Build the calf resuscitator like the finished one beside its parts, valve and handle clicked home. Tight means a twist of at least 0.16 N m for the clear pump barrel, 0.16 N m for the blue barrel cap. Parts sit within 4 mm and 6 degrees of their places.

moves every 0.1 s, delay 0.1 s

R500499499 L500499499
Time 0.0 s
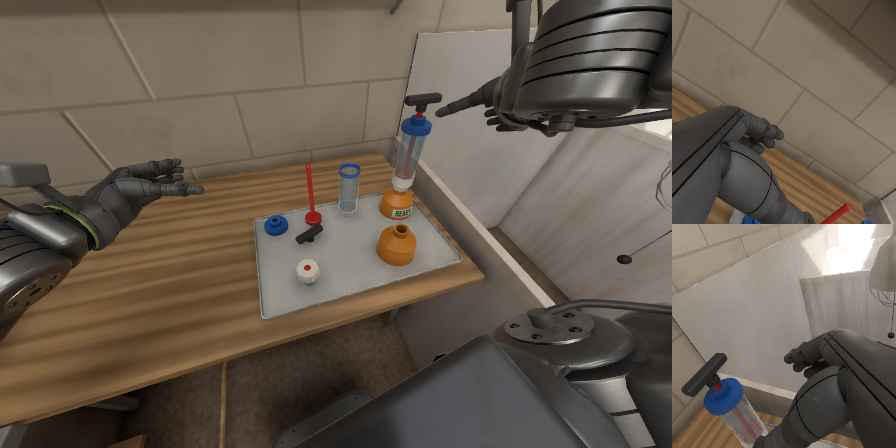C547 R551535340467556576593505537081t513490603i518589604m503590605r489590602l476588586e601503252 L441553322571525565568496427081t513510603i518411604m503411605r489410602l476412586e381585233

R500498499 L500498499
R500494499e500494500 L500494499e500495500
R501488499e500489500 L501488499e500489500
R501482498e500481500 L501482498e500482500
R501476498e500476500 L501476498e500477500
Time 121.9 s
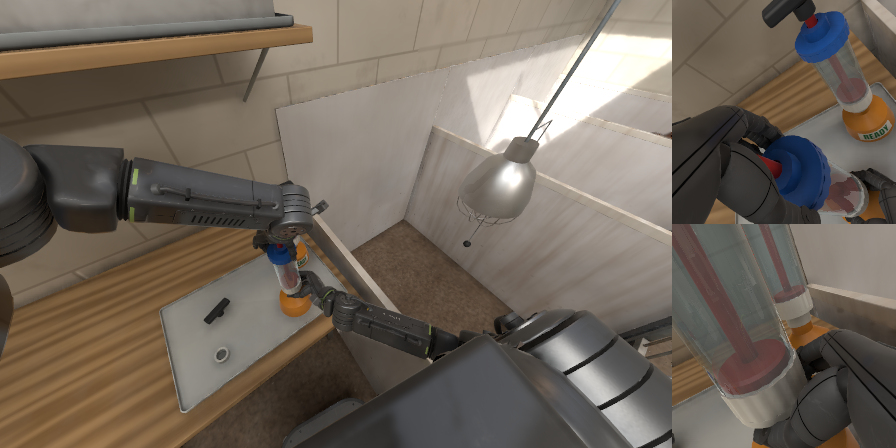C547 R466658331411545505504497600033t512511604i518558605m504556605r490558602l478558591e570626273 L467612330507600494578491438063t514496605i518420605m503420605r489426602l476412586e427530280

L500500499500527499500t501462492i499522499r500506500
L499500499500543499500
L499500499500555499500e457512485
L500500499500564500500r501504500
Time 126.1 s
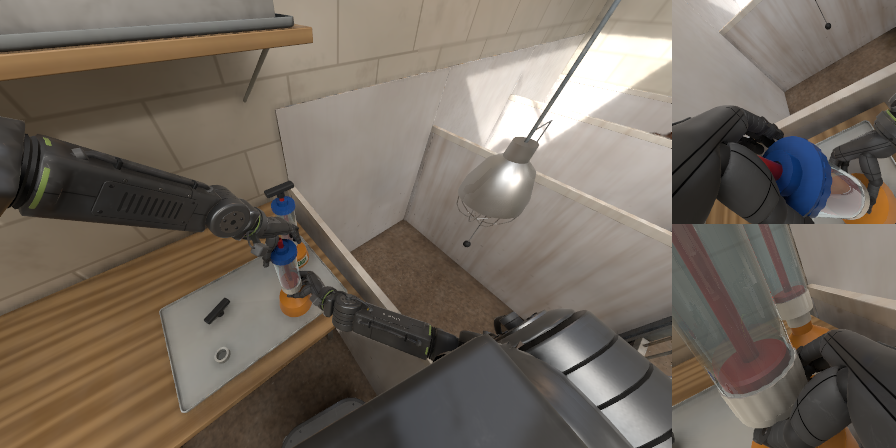C547 R466658331411545505504497600033t513511604i518558605m504556605r490558602l477558591e570626273 L467613330495600492444490418081t513511603i517411604m503411605r489410602l476412586e428513272

L500499498499473500500e514494500
L500500499500469500500e495504502
L500499500501466500500e482513504
L499499501502462500500e477520506
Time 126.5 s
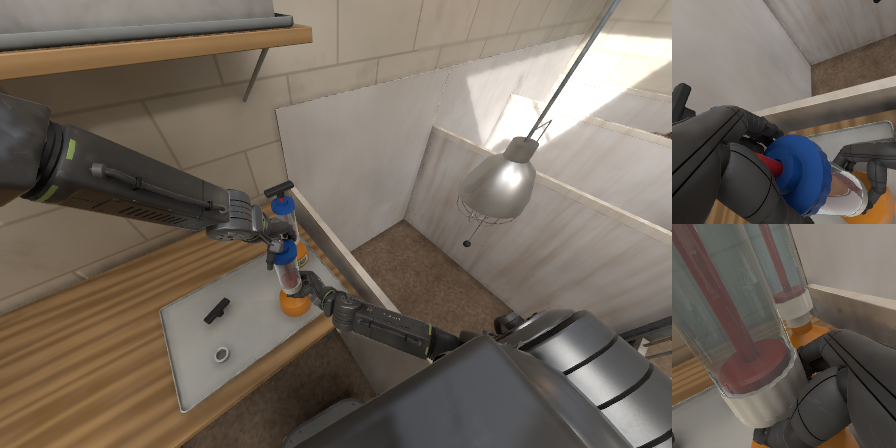C547 R466658331411545505504497600033t513511604i518558605m504556605r490558602l477558592e570626273 L467613330496599490467489406081t513511603i517411604m503411605r489410602l476412586e430511272

L499499500501452500500e478530510
L499499499501442500500e482539515
L499499499500434500500e491546520
L499499498500434500500
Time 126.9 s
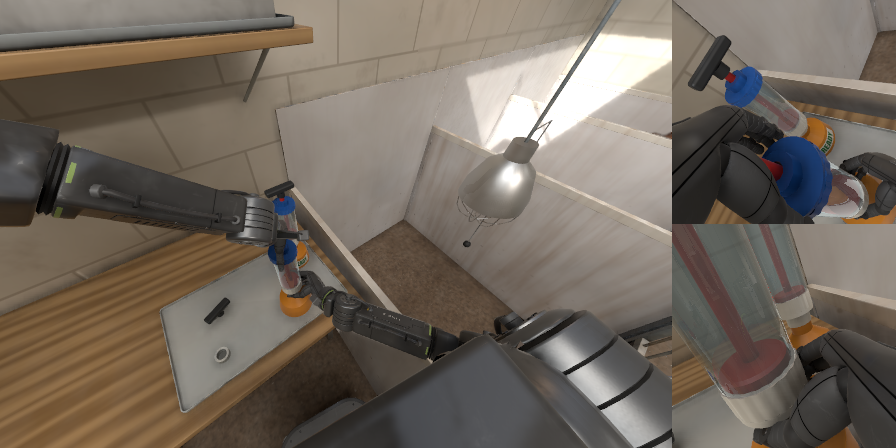C547 R466658331411545505504497600033t513511604i518558605m504556605r490558602l477558592e571626274 L467613330502600490518490402081t513511603i517411604m503411605r489410602l476412586e424520275

L499499498500442500500
L500500497500455501500e517518513
L501500497500473501500
Ri501488497l492497500 L500500498500487501500
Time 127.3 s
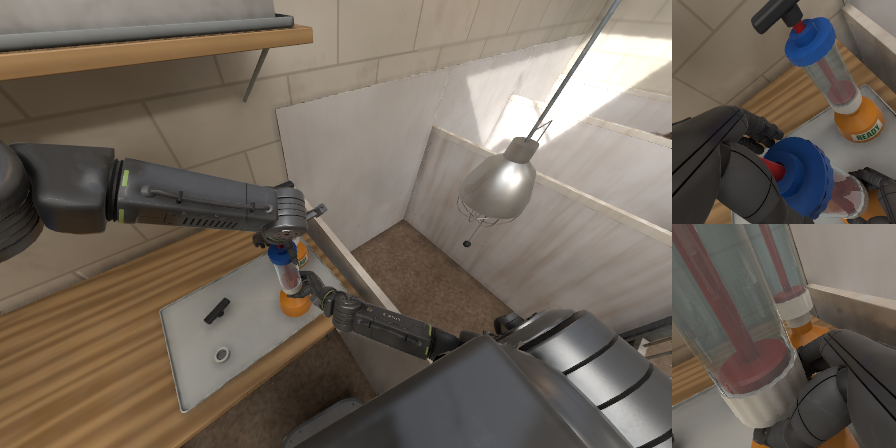C547 R466658331411545505504497600033t513511604i518558605m504556605r490558602l477558591e570626273 L467612330508600494576490435081t513511603i517411604m503411605r489410602l476412586e426530280

hold
hold
hold
hold
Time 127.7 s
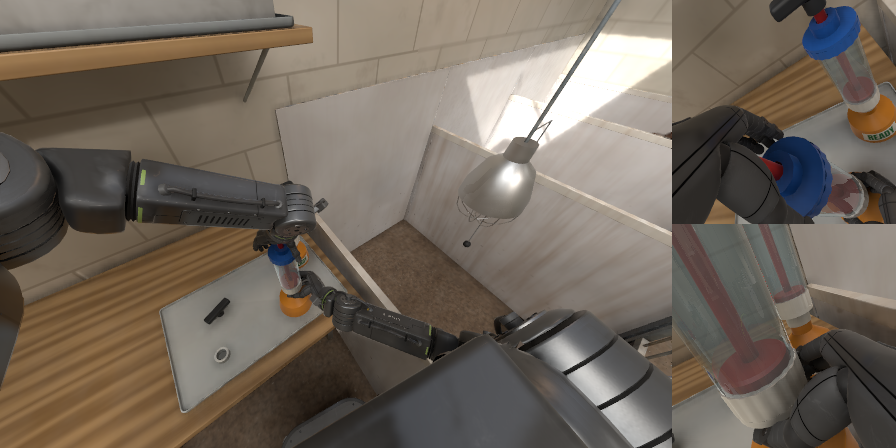C547 R466658331411545505504497600033t513511604i518558605m504556605r490558602l478558592e570626273 L467613330508600495583491445081t513511603i517411604m503411605r489410602l476412586e428531281

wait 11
L499500499500501500500t500490502i500508501m500504500r500504500l500503502
L499500499500502500500t500489502i500509501m500505500r500505500
L500499499500503500500i500507501m500505500r500504500l500504502
L500499499t500495500i500506500m500505500r500504500l500504502
L500499499500503500500t500496500i500505500m500505500r500504500
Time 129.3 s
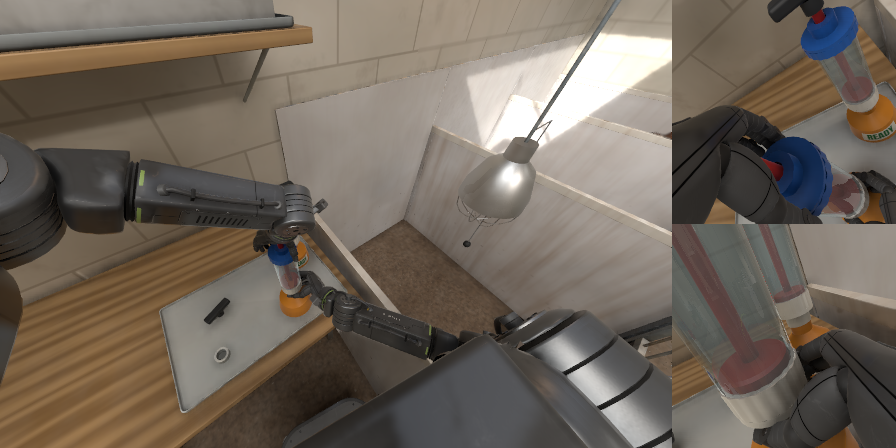C547 R466658331411545505504497600033t513511604i518558605m504556605r490558602l478558592e570626273 L467613330507600494582491443071t513501605i517419605m503415605r489415602l476416588e427531281

L500500498500503500500t500501500i500499500m500505500r500504500
L500499498500503500500i500499500m500505500r500504500l500502501
L500499498500503499500t499501500m500505500r500504500
L500499499500504499500t499499500i500501500m500501500r500505500l501503501
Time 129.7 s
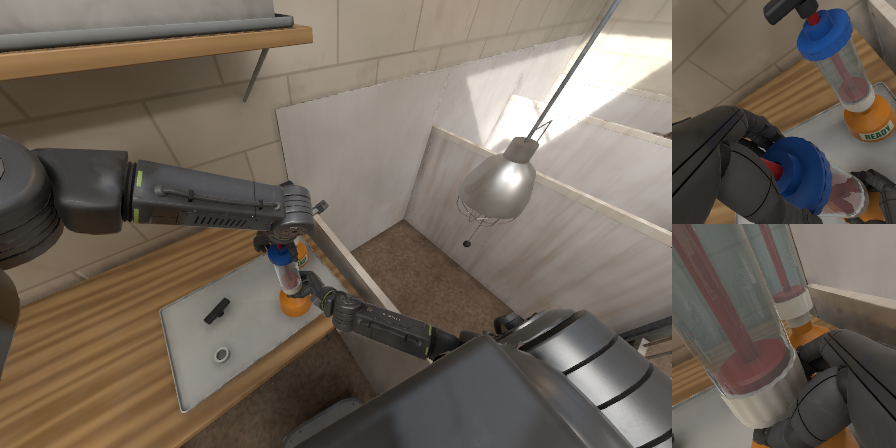C547 R466658331411545505504497600033t513511604i518558605m504556605r490558602l478558591e570626273 L467613330507600494580491440068t513501605i517420605m503421605r489420602l476419589e427531281

L499500499500507500500t500485501i500508501m500503500r500505500l501505502e500494498
L499500499500515500500t501470499i500515501m500507500
L500499499500527500500t502462495i500520500m500511499
L500500499500542500500t501464495m500512499e471502489
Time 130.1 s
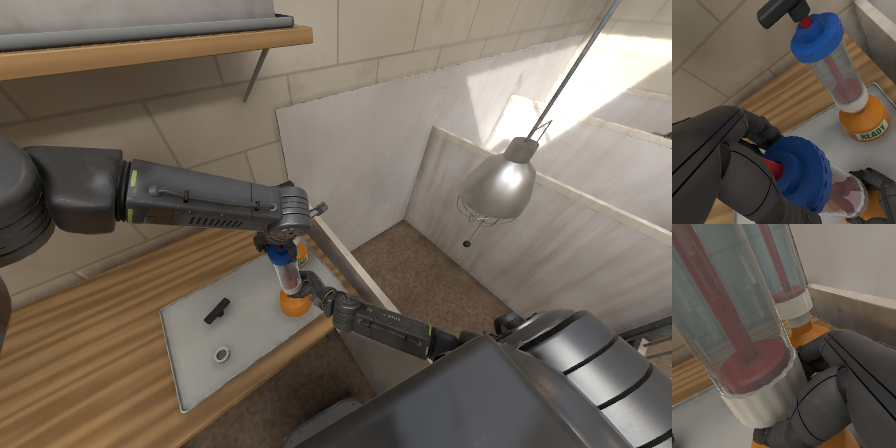C547 R466659331411545505504497600033t513511604i518558605m504556605r490558602l478558591e570626273 L467613330507600493572490431063t513498605i518421605m503422605r489426602l477424591e425529280

Rm500492497r499495499l491498500 L500500499500555499500t501465494i499521499m501513498r500501500l500501500e452520485
L500500499500563499500e446528482
L499500499501567499500i499522499m501513499
L499500499501568499500
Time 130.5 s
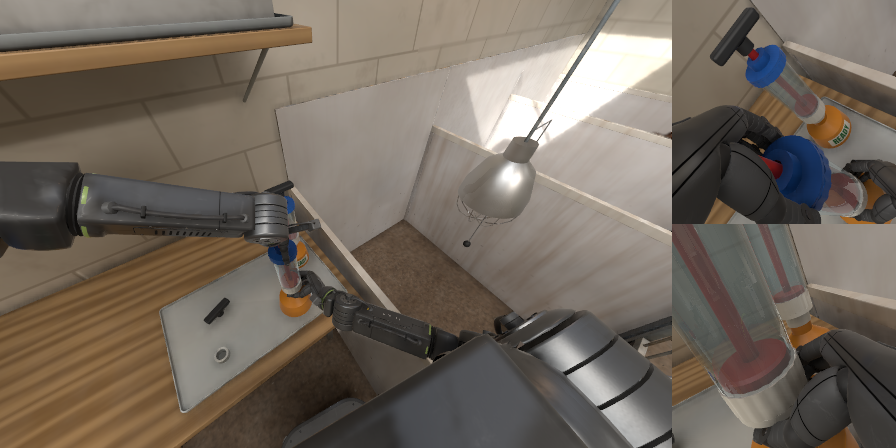C547 R466658331411545505504497600034t513511604i518558605m504556605r490558602l477558591e570626274 L467613330503599490529489405063t514497605i518421605m503422605r489426602l477425592e414533276

L500500498501569499500
L501500499501568499500
L501500500501566499500
L501500501501566499500
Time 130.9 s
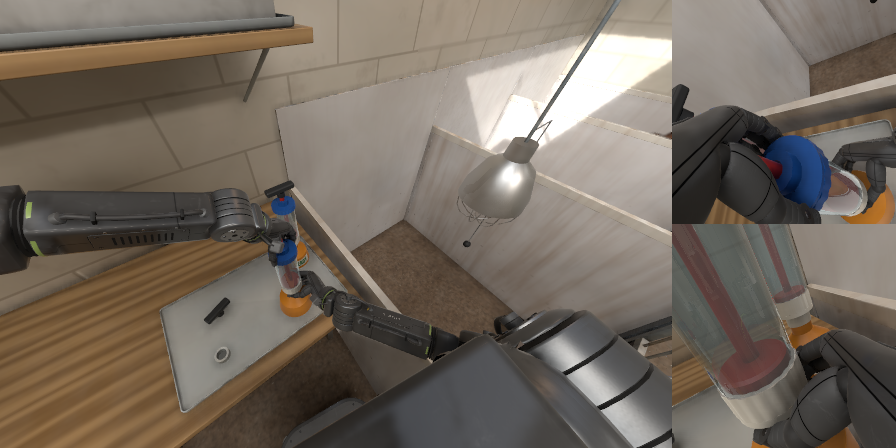C547 R467658331411545505504497600034t513511604i518558605m504556605r490558602l477558591e571626274 L467613330494599490453489413063t514497605i517421605m503422605r489426602l477425591e403538271

L501500500500567499500
L501500499500569498500t499466494e510542512
L501500498499569498500
L501500498499569498500e533519524
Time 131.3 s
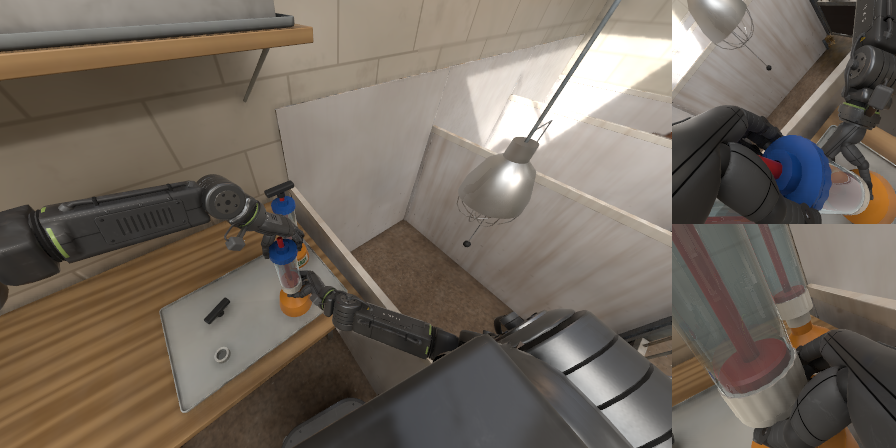C547 R467658331411545505505497600034t513511604i518558605m504556605r490558602l477558591e571626273 L467613330489599498403489479063t514497605i518421605m503422605r489426602l477425591e404554273

L502500497499568499500e542504527
Re498499498 L502500498499561499500e545488525
L502500498499551499500e547474522
L501499499500533500500
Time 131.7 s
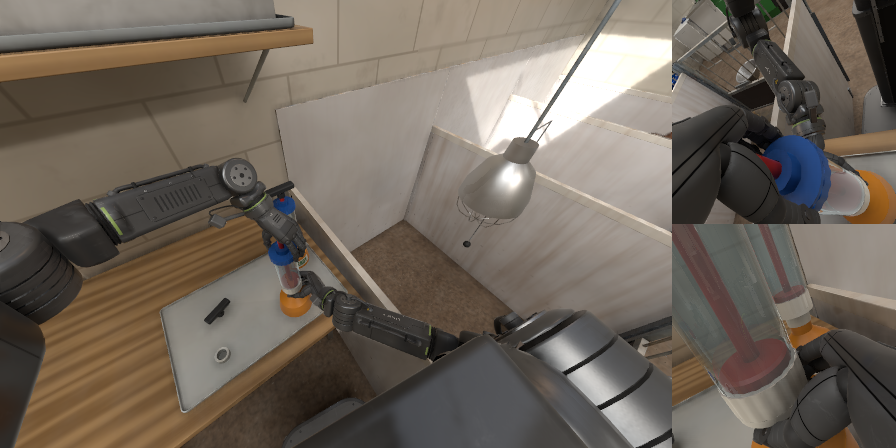C547 R467659331411545505505497600033t513511604i518558605m504556605r490558602l477558591e570626273 L467613330491599504411490544063t513497605i518422605m503422605r489426602l477425591e413555279

L500499499500517500500e521484508
hold
hold
hold
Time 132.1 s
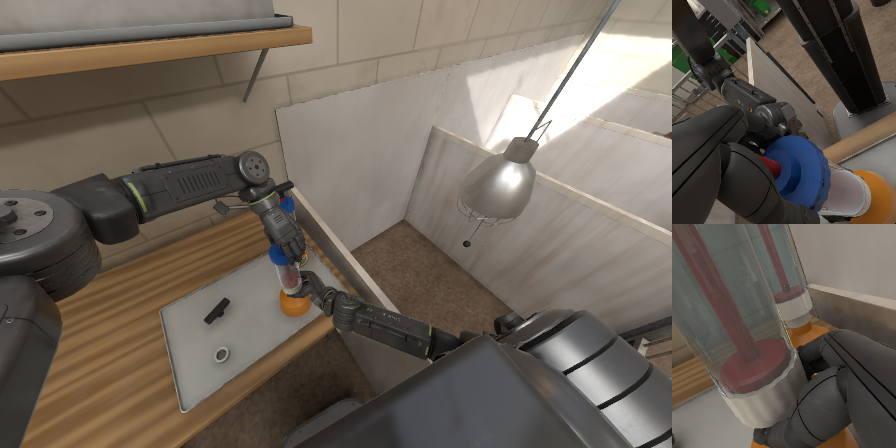C547 R466658331411545505504497600034t513511604i518558605m504556605r490558602l477558591e570626273 L467613330493600507427490567063t513497605i518422605m503422605r489426602l477425591e421548283

hold
Lt500480499i500512501m501507500
L500500499500498500500t500498500i500501500m500501500
L500500499500497500500t500501500i500499500m500499500r500499500l500499500
L500500499500493500500t500501500i500499500m500499500r500498500l500498500
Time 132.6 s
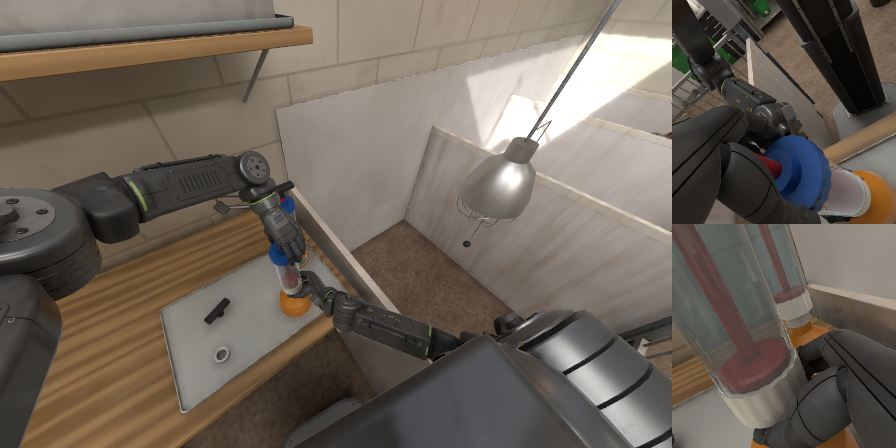C547 R466658331411545505504497600034t513511604i518558605m504556605r490558602l477558591e570626273 L467613330493600506426491566066t513499604i518420605m503421605r489426602l477424591e421548283

L500499499500485500500t500501500i500498500m500498500r500497500l500498499
L500499499500473500500t500501500i500498500m500497500r500496500l500498499
L499500499500457500500t500508500i499494500m500492500r500490500l500491496e468499484
L499499499500444500500t500510499i500493499m500492500r500487500
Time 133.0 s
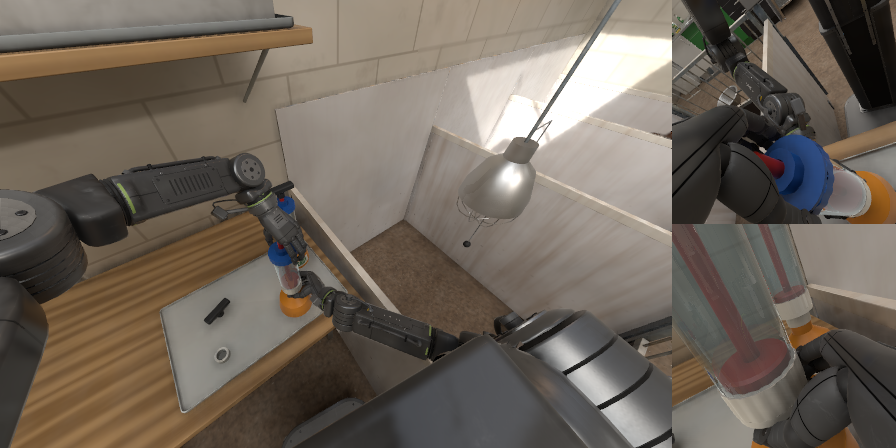C547 R466658331411545505504497600034t513511604i518558605m504556605r490558602l477558591e570626273 L467613330491599504411490544074t513503605i518416605m503416605r489420603l478422591e416547280

L500499499501435500500i500495499m500494500
L500498499501431499500l499495497
L501498499501431499500
L501498499501433498500
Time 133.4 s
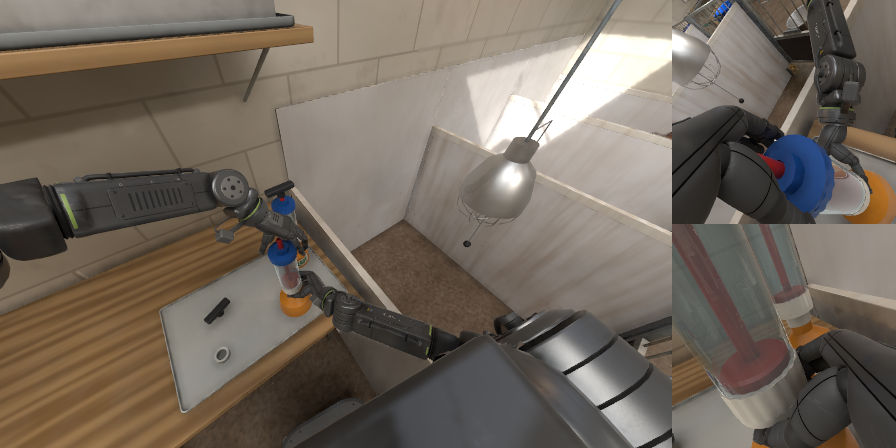C547 R467658331411545505504497600034t513511604i518558605m504556605r490558602l477558591e571626273 L467613330489599498403489480081t513510603i518411604m503411606r489410602l477415587e408542275

L501498499501445498500
L500498499500459498500
L500499499500469499500
L499499499500474500500e550464501
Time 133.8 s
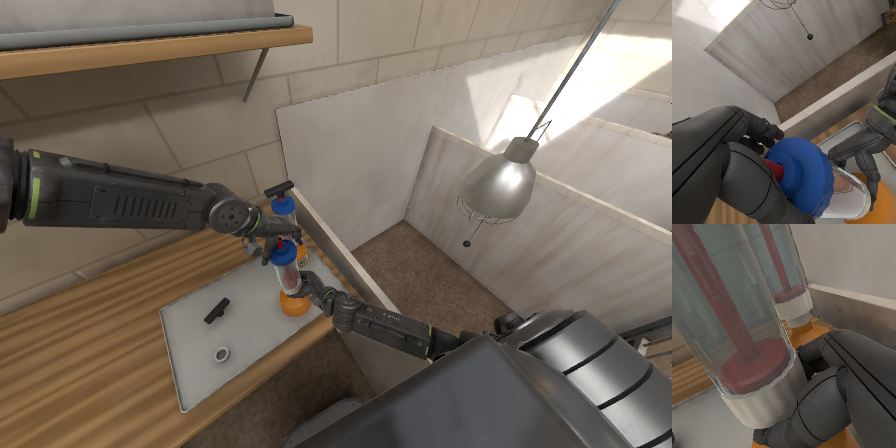C547 R466658331411545505504497600034t512511604i518558605m504556605r490558602l477558591e570626273 L467613330493600493431490428081t513511603i518411604m503410605r489410602l477415587e415522272

L498499499500475500500e544473500
L499499499500475500500e531483499
L500500498500471500500e514494500
L500500499500467500500e493506502
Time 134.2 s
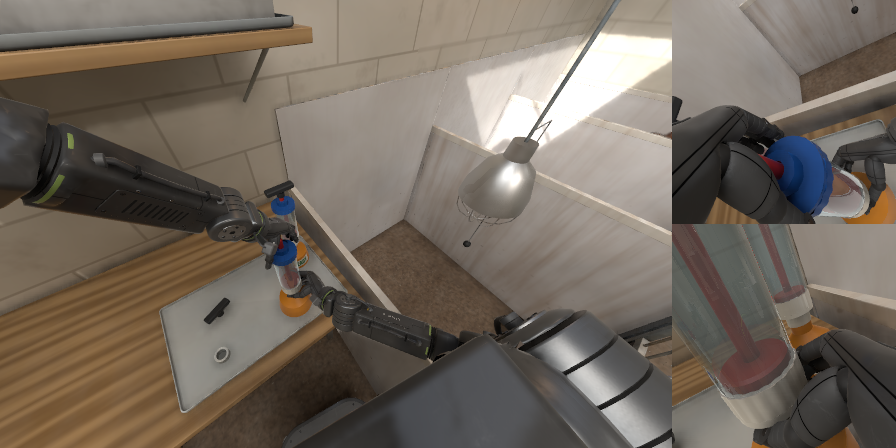C547 R466658331411545505504497600034t513511604i518558605m504556605r490558602l477558591e570626273 L467613330496599490459489409081t513511603i518411604m503410605r489410602l477415587e431511272

L500499500501464500500e480515504
L499498501502459500500e476523507
L499499500501449500500e478532511
L499499500501439500500e483542517
